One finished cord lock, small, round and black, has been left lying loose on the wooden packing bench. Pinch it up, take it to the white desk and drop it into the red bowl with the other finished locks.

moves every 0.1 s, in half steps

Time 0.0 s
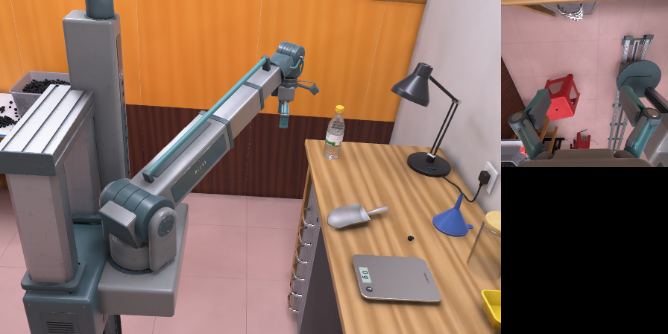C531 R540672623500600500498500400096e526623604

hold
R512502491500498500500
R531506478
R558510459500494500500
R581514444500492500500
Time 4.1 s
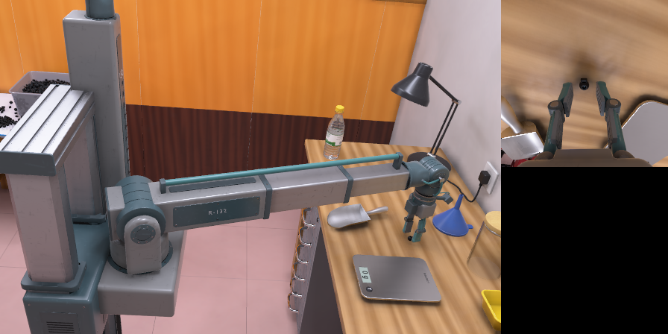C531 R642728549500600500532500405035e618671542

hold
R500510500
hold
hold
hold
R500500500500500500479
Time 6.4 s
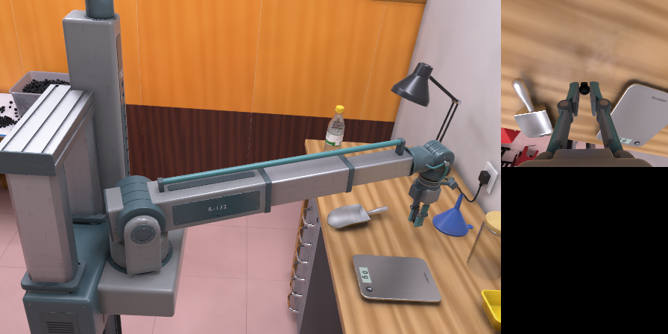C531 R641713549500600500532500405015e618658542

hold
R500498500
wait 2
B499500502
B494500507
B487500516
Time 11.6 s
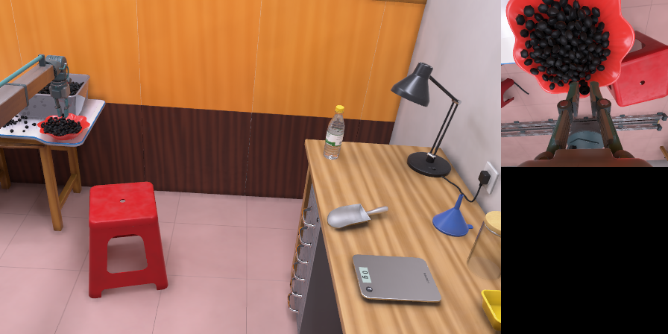C531 R314744753500600500600500494015e313684727

R473580557
R482562539500496500500
R487546527
R493528516
hold
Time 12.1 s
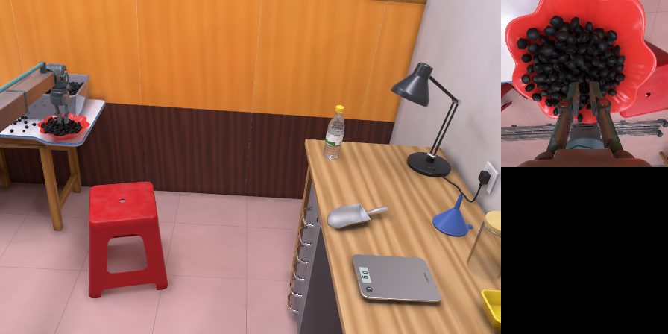C531 R311755760500600500600500496015e309695735

hold
hold
hold
R500500500500500500528
hold
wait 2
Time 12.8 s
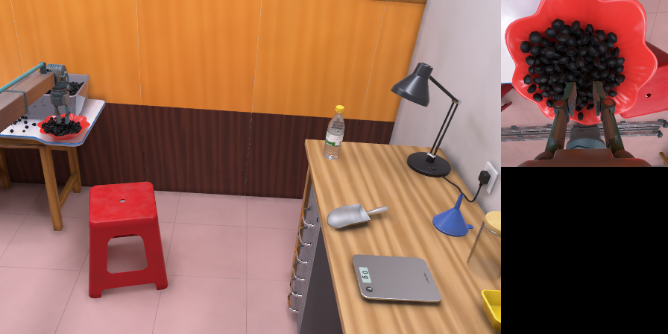C531 R311755760500600500600500496031e309696735

hold
hold
R500490496
R500470492
R497444482
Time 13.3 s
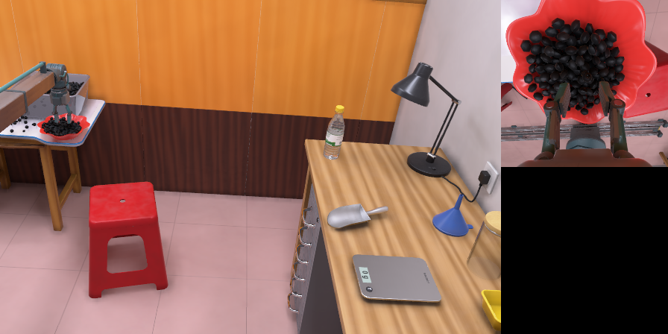C531 R310754760500600500600500496043e309695735

R496420470
R496406452
R497400436
R496402422
R494414416
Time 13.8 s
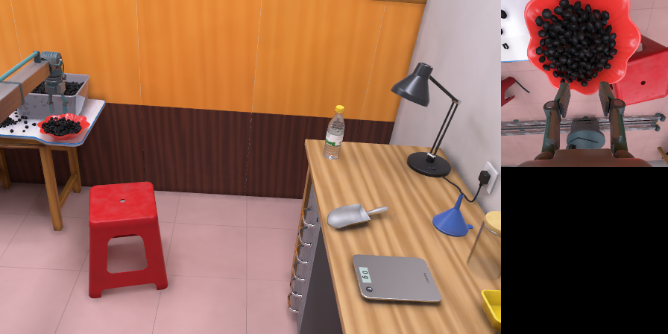C531 R310737751500600500600500496043e308679726

R494428422
R494444432
R498460452
R498476470
hold
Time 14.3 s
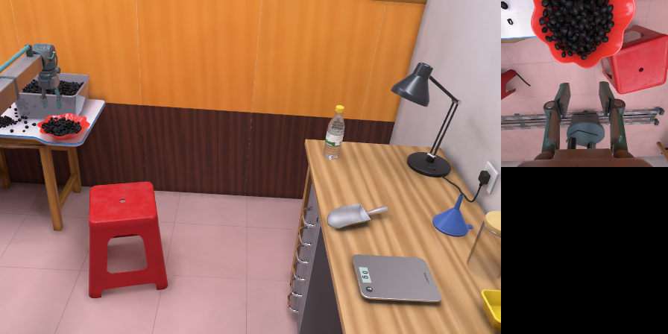C531 R309726738500600500600500496043e308669713

hold
hold
hold
hold
hold
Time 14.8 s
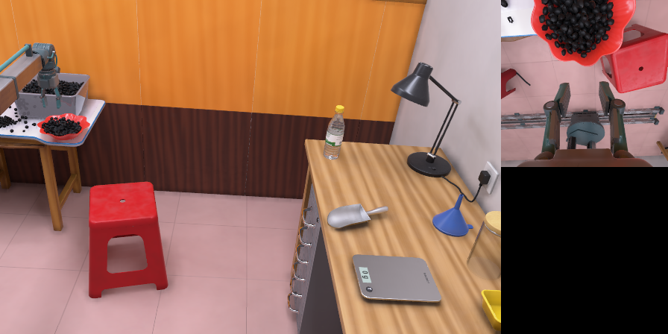C531 R309725738500600500600500496043e308669713

hold
hold
hold
hold
hold
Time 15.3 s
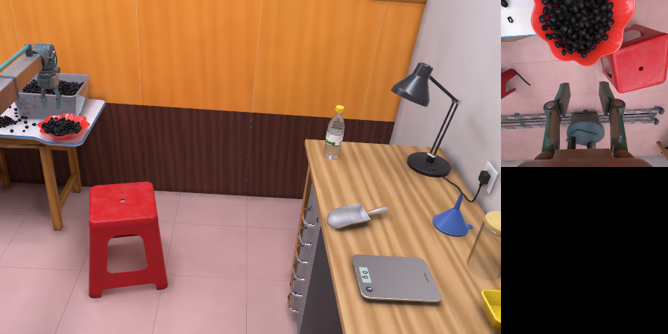C531 R309725738500600500600500496043e308669713

hold
hold
hold
hold
hold
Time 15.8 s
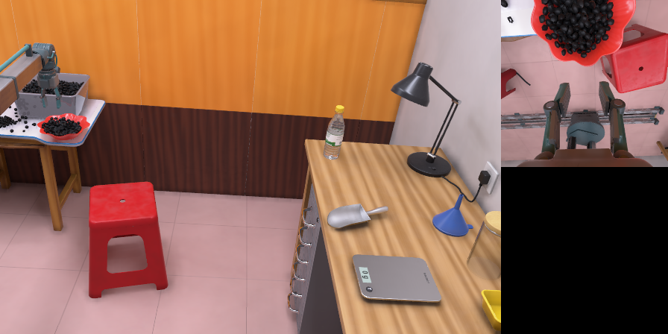C531 R309725738500600500600500496043e308669713

done
